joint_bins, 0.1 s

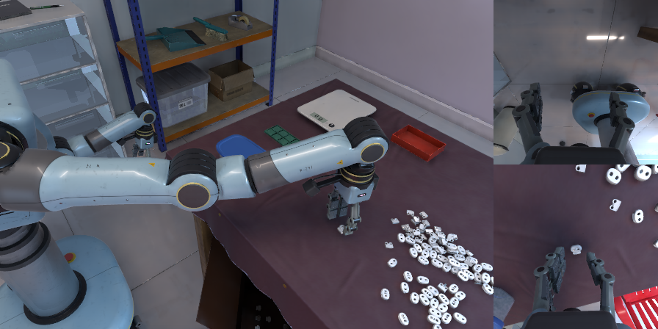R joints 93 30 28 6 -107 -10, 656 -566 772, 0 -1 -100, -31 -95 1, 39. L joints 27 0 90 0 -115 0, 453 241 451, -22 0 -98, 0 -100 0, 104. Torso joints 167. Camera 195 -853 1390, 43 61 -67, 82 -57 0

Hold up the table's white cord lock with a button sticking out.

128 128 128 128 128 128 96 128 128 128 128 128 128 255 128
